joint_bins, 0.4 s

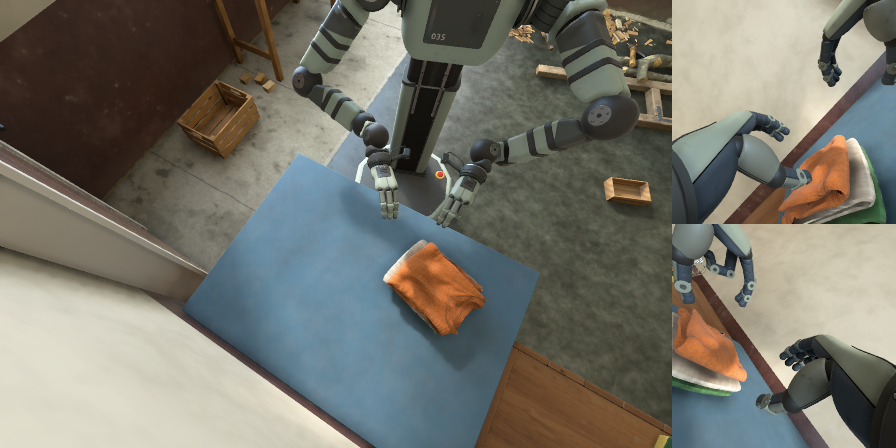R joints 25 40 115 116 -34 35 -148, 529 -73 986, 66 22 -71, 67 24 70, 55, tips 13 5 104, 17 73 105, 4 73 105, -10 74 102. L joints 85 25 31 111 -81 56 -121, 528 65 991, 67 -22 -70, -67 22 -71, 55, tips 12 -6 105, 20 -73 106, 5 -73 105, -8 -34 56. Torso joints 824. Base. Camera 891 -104 1748, -36 -12 -93, -22 98 -5

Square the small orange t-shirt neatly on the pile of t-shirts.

128 128 128 128 128 128 127 175 128 128 128 128 128 128 128 128 128 128 128 128 128 128 128 128 127 128 128 174 128 128 128 128 128 128 128 128 128 128 128 128 128 144 32 170
